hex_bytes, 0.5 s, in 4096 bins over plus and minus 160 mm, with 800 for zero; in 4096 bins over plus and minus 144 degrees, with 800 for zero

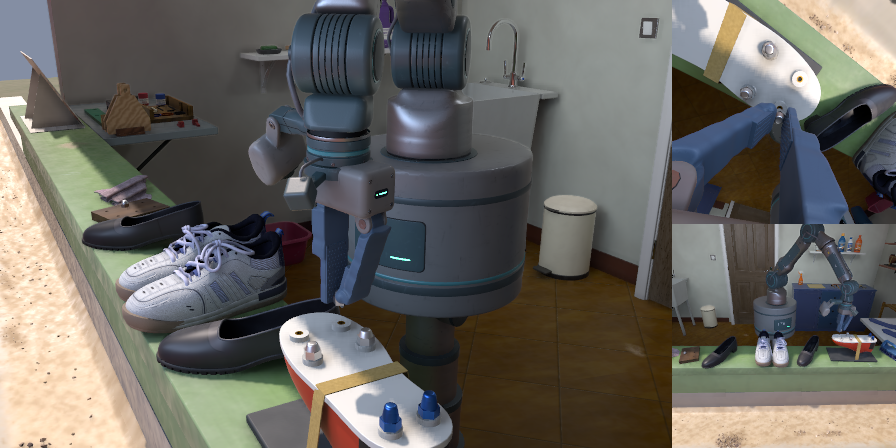R -1 302 656, -1 100 4, -68 -4 73, 12. Base. Camera 470, 0 33 95, 100 1 0

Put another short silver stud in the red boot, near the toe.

8028028DD7F87FC800E68800800800
